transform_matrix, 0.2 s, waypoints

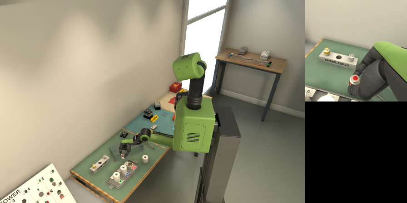R 443 -175 116, 26 33 -91, 84 -53 4, 7, tips 15 30 124, 15 61 125, 6 44 63, -10 42 56. Base. Camera 159 895 1219, 8 -84 -53, -99 -10 2
matrix: 0.471 0.844 0.258 0.443 0.777 -0.535 0.331 -0.175 0.418 0.045 -0.907 0.116; gripper: 0.007; thumb: 0.015 0.030 0.124; index: 0.015 0.061 0.125; middle: 0.006 0.044 0.063; ring: -0.010 0.042 0.056
base: 0.000 0.000 0.000

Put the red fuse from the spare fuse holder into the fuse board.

matrix: 0.470 0.845 0.255 0.408 0.777 -0.533 0.334 -0.175 0.418 0.041 -0.907 0.113; gripper: 0.000; thumb: 0.016 0.045 0.120; index: 0.017 0.048 0.121
